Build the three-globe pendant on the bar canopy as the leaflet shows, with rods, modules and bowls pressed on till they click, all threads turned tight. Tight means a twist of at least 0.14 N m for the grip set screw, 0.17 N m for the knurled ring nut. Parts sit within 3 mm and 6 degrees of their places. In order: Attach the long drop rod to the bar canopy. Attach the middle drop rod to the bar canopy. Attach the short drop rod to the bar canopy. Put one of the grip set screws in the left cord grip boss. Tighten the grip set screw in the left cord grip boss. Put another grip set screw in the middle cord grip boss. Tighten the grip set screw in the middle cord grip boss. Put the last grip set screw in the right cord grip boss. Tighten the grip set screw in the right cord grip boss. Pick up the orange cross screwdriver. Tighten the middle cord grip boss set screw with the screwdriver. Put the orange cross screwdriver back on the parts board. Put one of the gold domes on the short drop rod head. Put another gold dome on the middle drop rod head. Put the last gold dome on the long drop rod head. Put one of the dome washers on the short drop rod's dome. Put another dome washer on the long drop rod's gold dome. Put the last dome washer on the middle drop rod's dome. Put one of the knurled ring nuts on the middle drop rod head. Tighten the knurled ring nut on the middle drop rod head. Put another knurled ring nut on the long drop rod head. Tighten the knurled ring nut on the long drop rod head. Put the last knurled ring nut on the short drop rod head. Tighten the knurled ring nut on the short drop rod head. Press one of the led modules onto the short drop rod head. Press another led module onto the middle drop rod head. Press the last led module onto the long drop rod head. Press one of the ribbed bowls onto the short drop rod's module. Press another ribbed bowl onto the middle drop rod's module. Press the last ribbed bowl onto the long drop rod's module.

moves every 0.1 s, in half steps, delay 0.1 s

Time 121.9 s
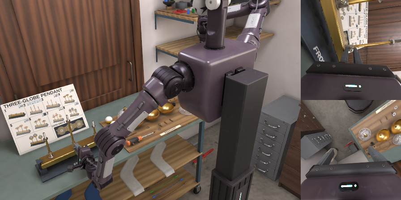C529 R580644617507600497401506487110e635555578 L393708506441500581510401507015e458642430

L502498499563500413500
L502498499557500422500
L502498499547500436485e502502499
L502498499526500464500
L502498499508500487500
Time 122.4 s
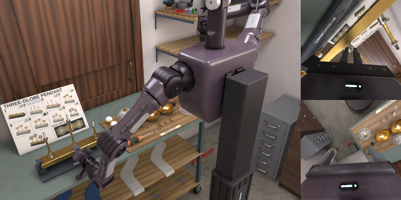C529 R580644617507600497401506487110e635556577 L393708506440500580444429458015e460643428

hold
hold
hold
L502498499497500507500
L502498499479500530500
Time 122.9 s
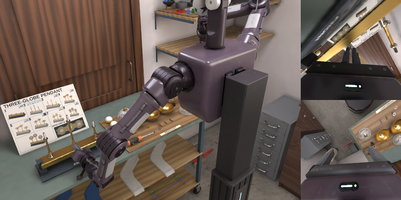C529 R580644617507600497401506487110e635555577 L393708506440500580443429458008e460642427

L502498499458500556500
L502498499444500575500
L502498499439500585500
L502498499438500588500
L502498499437500587500
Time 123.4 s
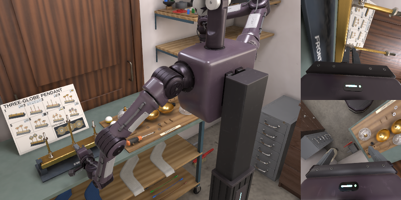C529 R580644617507600497401506487110e635555577 L393708506441500580508401506008e458642429

L502498499435500588500e488494515
L502498499436500589500
L502498499436500589500
L502498499435500588500
L502498499435500588500
